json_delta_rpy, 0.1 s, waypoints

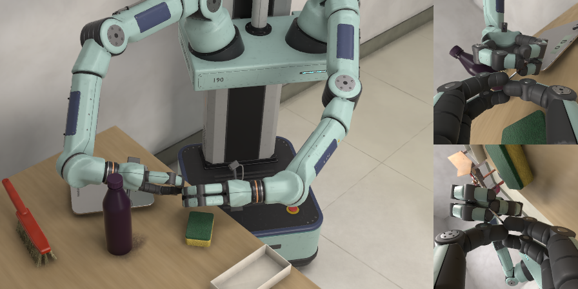R 623 -362 97, 9 96 -27, -64 -15 -75, 0, tips 0 -7 158, 15 6 159, -15 5 159. L 667 -370 92, -10 -99 -6, -69 11 -72, 0, tips 0 8 157, 15 -5 159, -15 -4 159. Camera 1993 -596 1390, -75 18 -64, 20 98 4

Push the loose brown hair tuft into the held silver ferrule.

{"right": {"position": {"x": 0.8, "y": -0.1, "z": -0.1}, "rotation": {"roll": 0.7, "pitch": -0.1, "yaw": -0.2}, "thumb": {"thumb_x": 0.0, "thumb_y": 2.6, "thumb_z": -1.1}, "index": {"index_x": 0.0, "index_y": -1.4, "index_z": -0.9}, "middle": {"middle_x": 0.0, "middle_y": -1.2, "middle_z": -1.1}}, "left": {"position": {"x": -1.2, "y": -0.1, "z": -0.9}, "rotation": {"roll": -2.4, "pitch": 0.4, "yaw": 0.0}, "thumb": {"thumb_x": 0.0, "thumb_y": -1.5, "thumb_z": -0.5}, "index": {"index_x": 0.0, "index_y": 0.9, "index_z": -1.0}, "middle": {"middle_x": 0.0, "middle_y": 0.6, "middle_z": -0.5}}}
